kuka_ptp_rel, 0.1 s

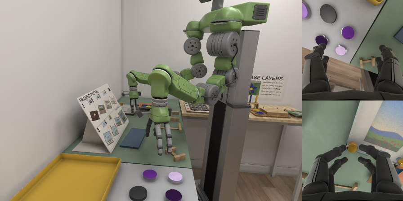R joints 17 -21 77 40 135 125 -154, 451 -316 47, -8 0 -100, 6 -100 0, 30, tips 18 -23 147, 18 24 147, -18 22 147, -18 -22 146. L joints 31 -23 76 61 63 -152 133, 411 393 139, 0 0 -100, 17 -98 0, 126, tips 18 74 147, 18 -74 147, -18 -74 147, -18 74 147. Torso joints 738. Base. Camera 549 1036 478, -16 -95 -26, -99 15 4

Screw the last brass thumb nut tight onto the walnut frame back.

R: PTP_REL {A1 0.01, A2 -0.06, A3 0.30, A4 -0.05, A5 -0.18, A6 0.29, A7 -0.19}
R: GRIP(23.0)
R: SET_thumb({thumb_x 0.0, thumb_y 5.9, thumb_z 0.1})
R: SET_index({index_x 0.0, index_y -4.2, index_z 0.0})
R: SET_middle({middle_x 0.0, middle_y -5.5, middle_z -0.1})
R: SET_ring({ring_x 0.0, ring_y 5.5, ring_z -0.1})
